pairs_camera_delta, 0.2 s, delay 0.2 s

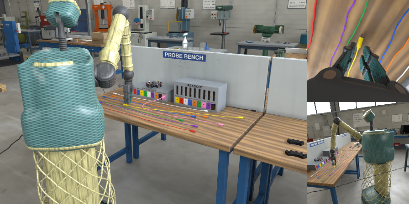R -210 -7 2318, -6 93 35, 44 -29 85, 23. Base. Camera 774, -2 -95 -32

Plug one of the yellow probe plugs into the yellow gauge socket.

position x=+1 y=+25 z=+8 rotation rx=-0.1 ry=-0.5 rz=-0.2 grip=+1 | base forward=+0 left=+0 turn_left=+0.0
